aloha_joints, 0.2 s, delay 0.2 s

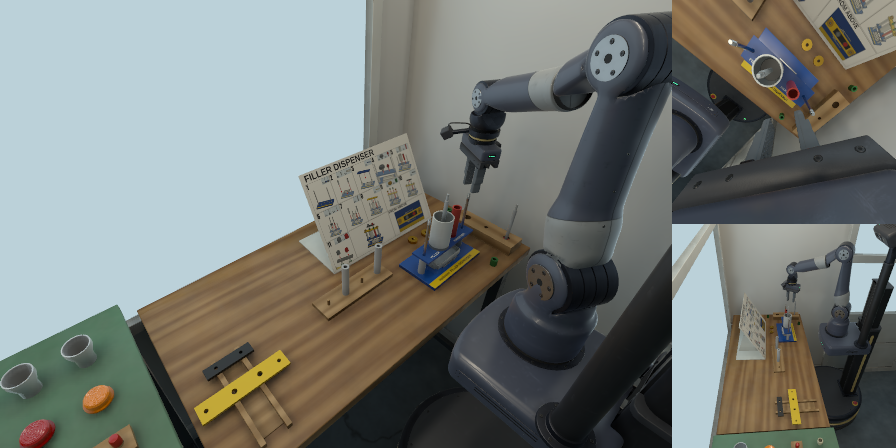R joints 28 13 99 1 68 -88, 372 -163 266, 0 1 -100, 86 -51 -1, 32. Torso joints 527. Base. Camera -39 610 778, 62 -49 -62, -64 -77 -3
[0.488, 0.228, 1.725, 0.010, 1.194, -1.528, 0.29, 0.527, 0.000, 0.000, 0.000]

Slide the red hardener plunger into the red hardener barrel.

[0.719, 0.325, 1.720, -0.002, 1.097, -1.760, 0.29, 0.527, 0.000, 0.000, 0.000]
